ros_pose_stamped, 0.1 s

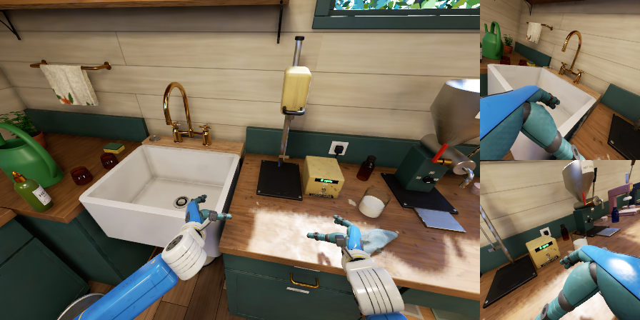R 513 -217 968, 69 49 -53, 58 -82 0, 96, tips 15 -12 123, 21 106 124, 4 106 125. L 538 130 991, 71 -50 -50, -57 -82 0, 96, tips 15 13 123, 21 -105 124, 4 -106 125. Base. Head 6 36. Camera 141 7 1473, 81 8 -58, 10 -99 0
right_pose: {position: {x: 0.5135, y: -0.2166, z: 0.9682}, orientation: {x: -0.835, y: -0.263, z: -0.461, w: 0.148}}
right_gripper: {position: 0.0960}
right_thumb: {thumb_x: 0.0150, thumb_y: -0.0120, thumb_z: 0.1231}
right_index: {index_x: 0.0212, index_y: 0.1056, index_z: 0.1242}
right_middle: {middle_x: 0.0041, middle_y: 0.1063, middle_z: 0.1253}
left_pose: {position: {x: 0.5385, y: 0.1304, z: 0.9911}, orientation: {x: 0.827, y: -0.260, z: 0.475, w: 0.150}}
left_gripper: {position: 0.0960}
left_thumb: {thumb_x: 0.0151, thumb_y: 0.0127, thumb_z: 0.1228}
left_index: {index_x: 0.0209, index_y: -0.1054, index_z: 0.1243}
left_middle: {middle_x: 0.0042, middle_y: -0.1063, middle_z: 0.1253}
base: {forward: 0.0000, left: 0.0000, turn_left: 0.000}
head: {pan: 0.101, tilt: 0.620}

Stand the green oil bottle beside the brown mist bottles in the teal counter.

right_pose: {position: {x: 0.5122, y: -0.2159, z: 0.9690}, orientation: {x: -0.834, y: -0.263, z: -0.461, w: 0.148}}
left_pose: {position: {x: 0.5374, y: 0.1311, z: 0.9916}, orientation: {x: 0.827, y: -0.260, z: 0.476, w: 0.150}}
left_thumb: {thumb_x: 0.0154, thumb_y: 0.0125, thumb_z: 0.1224}
left_index: {index_x: 0.0215, index_y: -0.1063, index_z: 0.1236}
left_middle: {middle_x: 0.0041, middle_y: -0.1065, middle_z: 0.1252}
base: {forward: -0.0036, left: 0.0287, turn_left: 0.124}
